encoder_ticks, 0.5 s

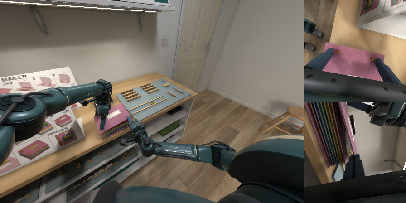R joints 28 27 -66 101 -54 -50 -6, 541 -42 74, 97 23 -1, -2 12 99, 2. L joints 93 -3 -124 38 -74 90 142, 585 119 73, -10 36 -93, 97 26 0, 108. Torso joints 368. Base. Camera 111 -30 510, 75 -27 -61, -34 -94 0
2371,2352,1291,3201,1437,1484,1979,2,3105,2013,634,2477,1209,3067,3668,108,368,0,0,2048

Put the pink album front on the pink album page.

2370,2353,1292,3201,1438,1484,1980,17,3104,2011,634,2473,1208,3066,3667,108,368,0,0,2048
